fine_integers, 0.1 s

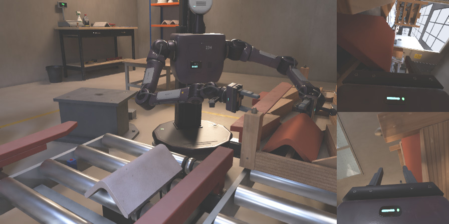R 650 50 631, 84 54 -8, -16 10 -98, 56. L 663 248 572, 58 -81 -9, 8 -5 100, 72. Camera 1549 -483 919, -93 19 -31, 20 98 0
64992,4978,63077,-14064,9274,-6227,5556,66273,24789,57163,15912,5442,4411,7160

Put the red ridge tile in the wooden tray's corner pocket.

64993,4957,63101,-14060,9282,-6229,5556,66332,24765,57159,15966,5442,4275,10960
